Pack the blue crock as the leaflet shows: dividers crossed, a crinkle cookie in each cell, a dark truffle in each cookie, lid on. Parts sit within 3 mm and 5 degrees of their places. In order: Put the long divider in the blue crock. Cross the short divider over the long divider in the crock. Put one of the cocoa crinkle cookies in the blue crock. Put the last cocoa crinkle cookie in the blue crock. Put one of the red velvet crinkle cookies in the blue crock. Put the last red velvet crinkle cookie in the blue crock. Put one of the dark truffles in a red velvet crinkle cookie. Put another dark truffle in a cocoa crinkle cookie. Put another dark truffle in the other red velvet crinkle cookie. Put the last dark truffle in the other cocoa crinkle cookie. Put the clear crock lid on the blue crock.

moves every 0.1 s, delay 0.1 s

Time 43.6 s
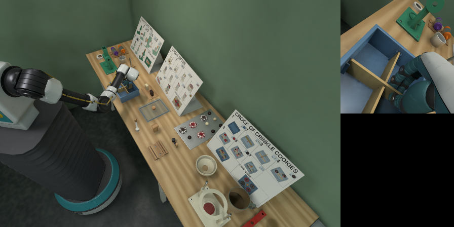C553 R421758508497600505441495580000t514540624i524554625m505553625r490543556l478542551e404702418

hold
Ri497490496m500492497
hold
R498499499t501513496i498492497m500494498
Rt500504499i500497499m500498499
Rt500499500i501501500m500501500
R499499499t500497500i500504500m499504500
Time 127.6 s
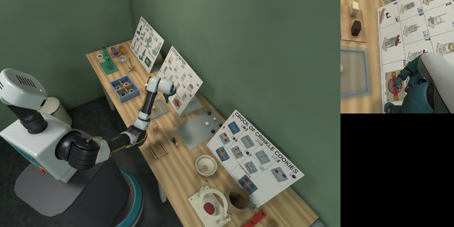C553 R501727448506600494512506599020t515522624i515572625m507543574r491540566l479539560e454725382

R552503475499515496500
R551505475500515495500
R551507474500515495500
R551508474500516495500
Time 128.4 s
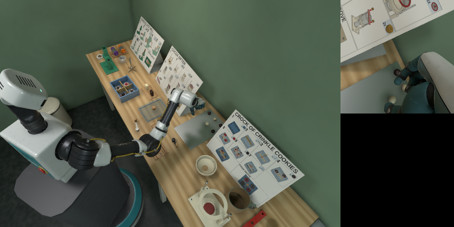C553 R543734428512599488551504586020t515522624i515572625m507543574r491540566l479539560e473722365

R546518475499510496500
R543520476499508496500
R535523480499507495500
R527524484499505495500
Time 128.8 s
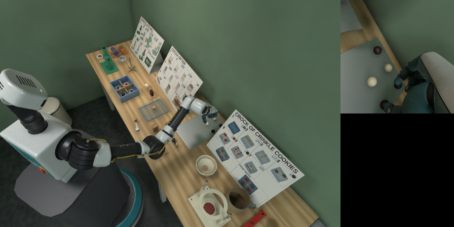C553 R561742418515598485562503579020t515522624i515572625m507543574r491540566l479539560e479718361

R518523489499504496500
R510521494499503497500
R503514498
R499505499500500498500
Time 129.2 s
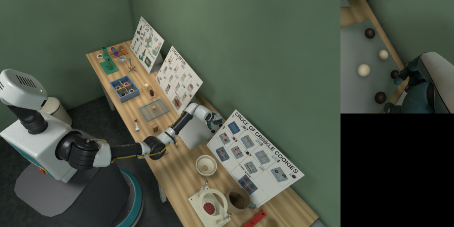C553 R568751414518597483566501575020t515522624i515572625m507543574r491540566l479539560e479718360

hold
hold
hold
hold
R500506499501500499500
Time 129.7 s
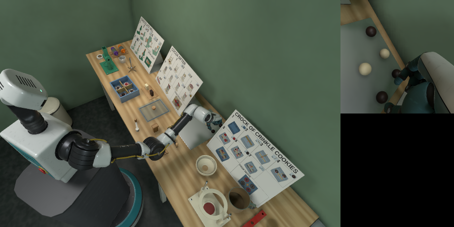C553 R568752414520597483566500575020t515522624i515572625m507543574r491540566l479539560e479719359

R502515498502500498500
R503521496
R503520496
R502515497
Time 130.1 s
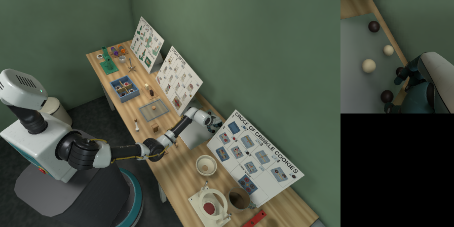C553 R570760413521597485566498575020t515522624i515572625m507543574r491540566l479539560e478720358

R500509498
R500503499
hold
hold
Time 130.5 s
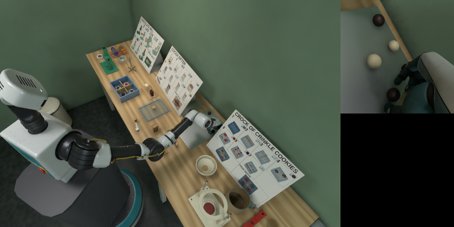C553 R571763412521597484566498575020t515522624i515572625m507543574r491540566l479539560e478720359

R498497499
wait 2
Rt500505500i500495500
hold
Ri500495500
Rt500504500i500495500
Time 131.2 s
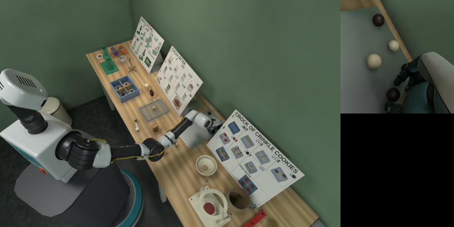C553 R571763412521596485566498575015t515526624i515568626m507543574r491540566l479539560e478720359

Ri500495500
Rt500504500i500494500
Rt500502499i500496499m499500499
Rt501505499i501494498m500500497r500501498l500500498
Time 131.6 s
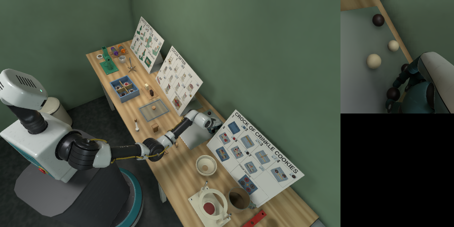C553 R571763412521596485566498575011t515528625i515564626m507543574r491540566l479539560e478720359

R499494499i501495498r500500497
R499486499t501508498i501494498m500500497l500500497
R497474501500501500500m500500497r500500497
R493464502500502500500m500500497l500500498
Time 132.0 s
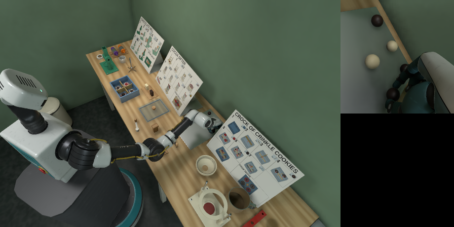C553 R571761412521596485566498575010t515528624i516563625m507543572r491540563l479540557e478720358

R485459507500503500500t500507499m500500497r499501498l500500498
R473458512500503500500
R462461518i501493499m500501498r500501498l500501498
R455466521499500500500
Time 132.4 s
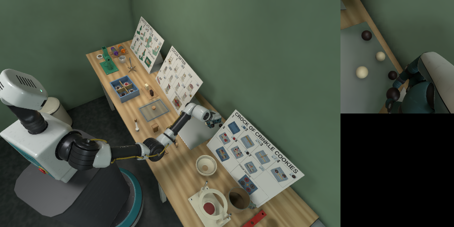C553 R566747415521597484568497573010t515529624i515563625m507544568r490540561l479540555e478720359

R451472523499497501500
R449475525499493501500
R448480525499489501500
R447483527499486501500
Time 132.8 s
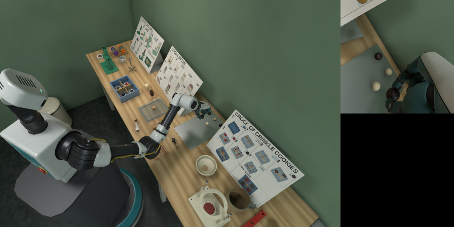C553 R548735424521596484566498575010t515529625i516563626m507545567r490541559l478541554e471724364

R448486528500484501500
R449488531500482501500
R449491533500482500500
R451494536499483500500
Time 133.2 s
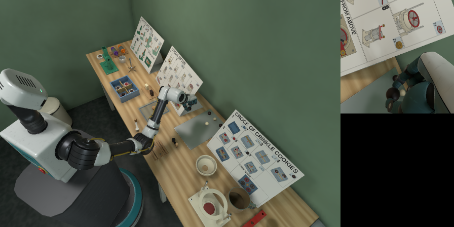C553 R528730435524597488549499587010t515529625i516563626m507545567r490541559l478541554e463728372

R453498538500485501500
R456502540500487501500
R459507540500490501500
R462511540500493500500
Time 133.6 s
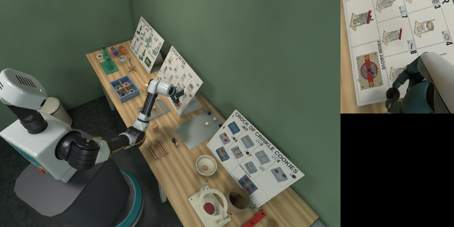C553 R509730453525597493528499596010t515529625i516563626m507545567r490541559l478541554e447727385

R466514537500496500500
R470517532
R477519524
R484520516
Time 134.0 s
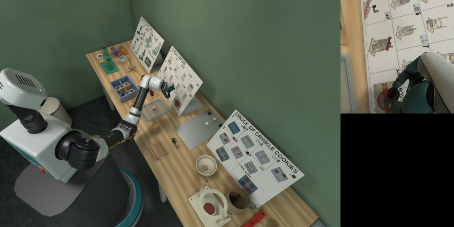C553 R497736466525597494523500597010t515529625i516563626m507545567r490541559l478541554e439725390

R491516508
R496508503
hold
hold
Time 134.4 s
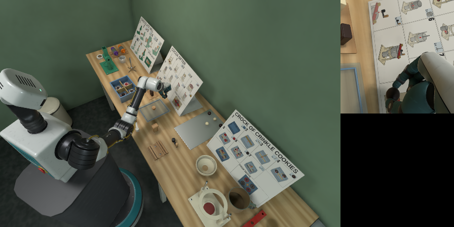C553 R493742471525597494523500597010t515529625i516563626m507545567r490541559l478541554e435726391

hold
B500499503
B498497513
B496494528
B495490542
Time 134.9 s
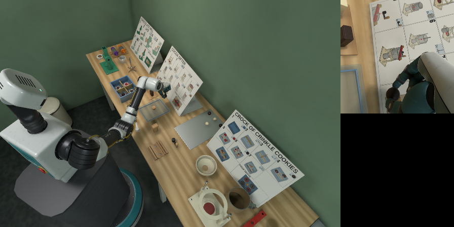C553 R492742472525597495521500598010t515529625i516563626m507545567r490541559l478541554e435726391

B494487554
B492485564
B492484570
B492483574
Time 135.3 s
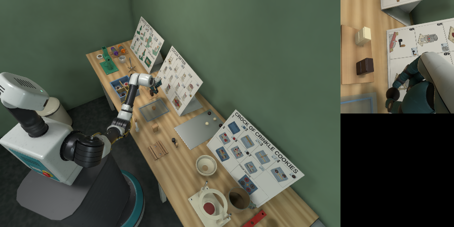C553 R475742484525597499506500600010t515529625i516563626m507545567r490541559l478541554e430726396

B492483574
B491484571
B492485565
B494487554
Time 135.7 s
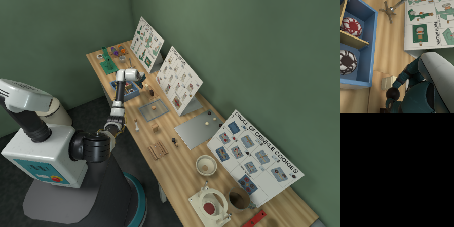C553 R444742497525597505482500598010t515529625i516563626m507545567r490541559l478541554e421726401

B495490544
B496493530
B498497515
hold
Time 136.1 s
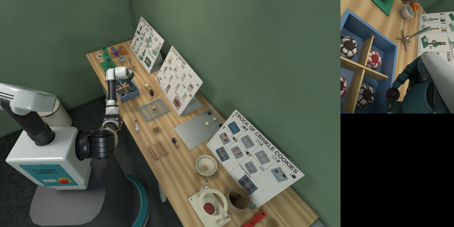C553 R429742501524597508472500596010t515529625i516563626m507545567r490541559l478541554e418726403

hold
hold
hold
hold
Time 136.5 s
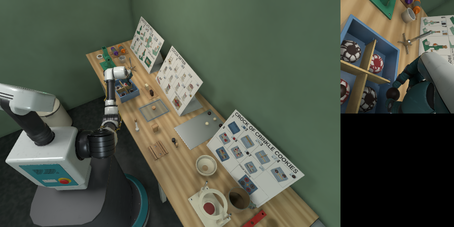C553 R428742501524597508471500596010t515529625i516563626m507545567r490541559l478541554e417726403

hold
hold
R500505498
R501513498
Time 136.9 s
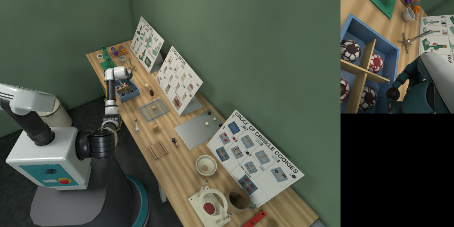C553 R428742501524597508471499596010t515529625i516563626m507545567r490541559l478541554e418726403

R501522498500501499500
R500524499
R499525499
R500521499
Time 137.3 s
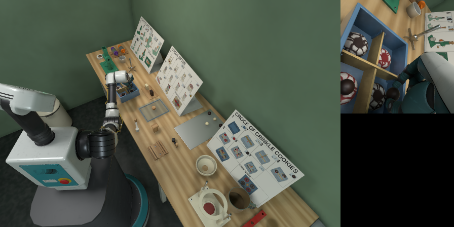C553 R429751501525597507472500596010t515529625i516563626m507545567r490541559l478541554e418729400

R500517498
R499511499
R499506499
R499503499
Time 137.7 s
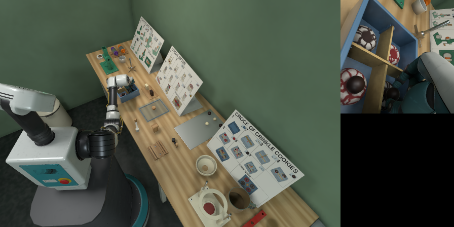C553 R429758501525596508472500596010t515529625i516563626m507545567r490541559l478541554e418731398

R499501499
hold
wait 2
Rt499503499i500496499
Rt500499500i500499500
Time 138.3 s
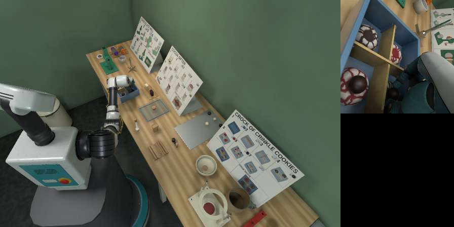C553 R429759501525596508472500596010t515529625i516563626m507545567r490541559l478541554e418731398

Rt500498500i500502500
Rt501496500i500504500
Rt500495500i500507500m500500502r500500502l500500501
Rt500497500i500505500r500499503l500500503
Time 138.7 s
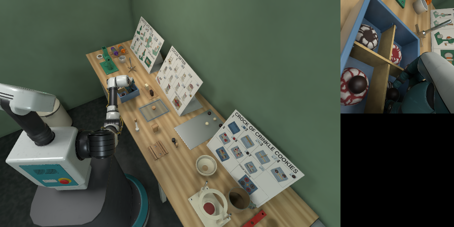C553 R429759501525596508472500596014t515526625i516565626m507545567r490541559l478541554e418731398

Rt500499500m500500502r500498503
Rt500501500m500500502r500499503
R499497499i500499500m500500502l500500502
R499494499m500500502r500500502
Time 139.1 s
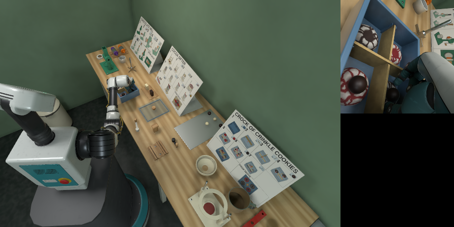C553 R429759501525596508472500596018t515524625i516570626m507544569r491539563l478541556e418731398

R499489499m500500502r500500502
R500484499m499500502r500501502l501499502
R500478499m499500502
R499473499m500500502l500499501
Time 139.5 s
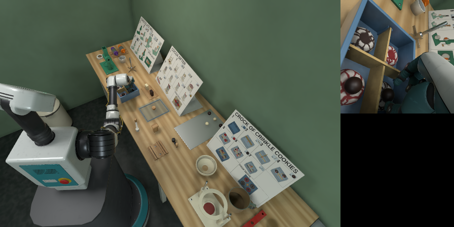C553 R429755501525596508472500596018t515524625i516569626m506544572r491540566l479540559e418730399

R499470499
R499470499
R499474499m500499501
R499485499
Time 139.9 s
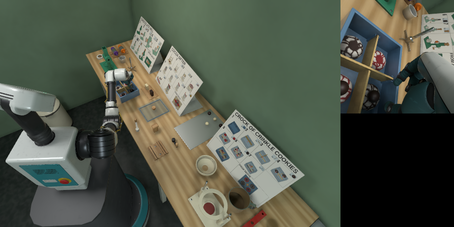C553 R429743501525596508472500596017t515524625i516569626m506544574r491540566l478539559e418726402

hold
hold
hold
R500486498500503500500t500498500i500502500
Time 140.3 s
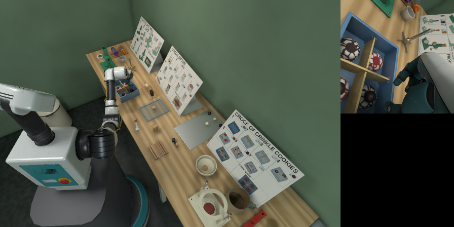C553 R429742501525596508472500596017t515524625i516569626m506543574r491540566l478539559e418726403

R502472498500507500500
R507457497500511500500
R514452495500514500500i499500499
R524450492500516500500
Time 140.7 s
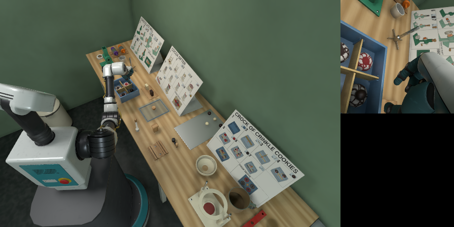C553 R431731500526597505482500598020t515522625i516571626m506543574r491540566l478539559e417723405

R533454489500516500500
R542465484500516500500
R548477481500517500500
R552488477499517500500
